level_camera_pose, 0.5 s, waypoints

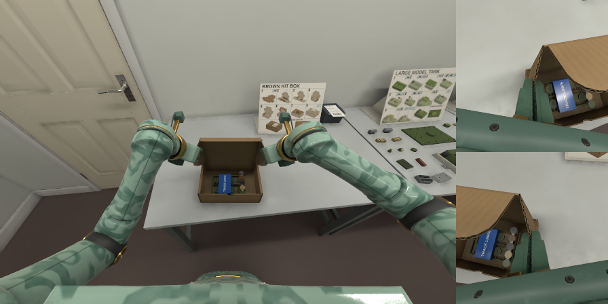R 137 402 344, -19 82 54, 93 -4 37, 2. L -118 402 348, 19 82 54, 92 4 -39, 2. Base. Head 0 49. Camera 1399, 0 75 66, 100 0 0
R534600336481582554593496537002 L470601337519582554592504461002 B500500500 E500500

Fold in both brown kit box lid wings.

R528603331503573569600501495004 L477604332498572569600500502004
